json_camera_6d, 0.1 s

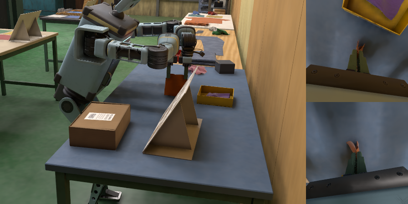R 87 -149 2024, -3 94 33, 7 -33 94, 3. L 185 -143 2018, -4 94 34, -7 34 -94, 4. Base. Camera 662, 3 -94 -34
{"right": {"position": [0.087, -0.149, 2.024], "rotation": [-0.997, -0.048, 0.053, 0.065, -0.332, 0.941], "gripper": 0.003}, "left": {"position": [0.185, -0.143, 2.018], "rotation": [0.997, 0.060, -0.058, -0.075, 0.335, -0.939], "gripper": 0.004}, "base": [0.000, 0.000, 0.000]}

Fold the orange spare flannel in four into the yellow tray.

{"right": {"position": [0.091, -0.161, 2.015], "rotation": [-1.000, -0.024, -0.013, -0.004, -0.335, 0.942], "gripper": 0.000}, "left": {"position": [0.188, -0.159, 2.015], "rotation": [0.999, 0.036, 0.008, -0.005, 0.338, -0.941], "gripper": 0.004}, "base": [0.000, 0.000, 0.000]}
